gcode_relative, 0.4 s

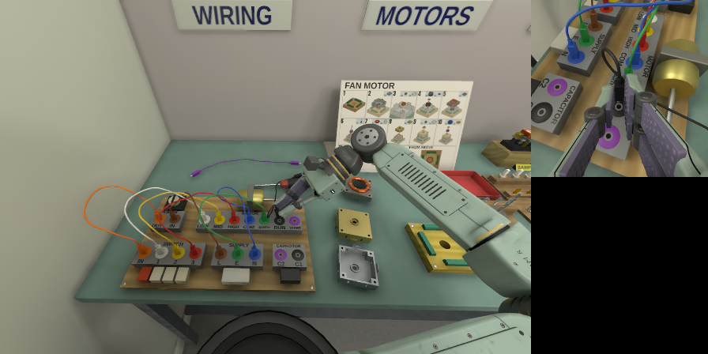R 570 -38 83, -24 74 -63, 95 32 0, 10. Base. Camera 238 2 503, 73 2 -69, 2 -100 0

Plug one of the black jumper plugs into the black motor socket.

G91 G1 X0.1 Y-1.4 Z-12.4 A0.0 B0.0 C0.0 S0.2
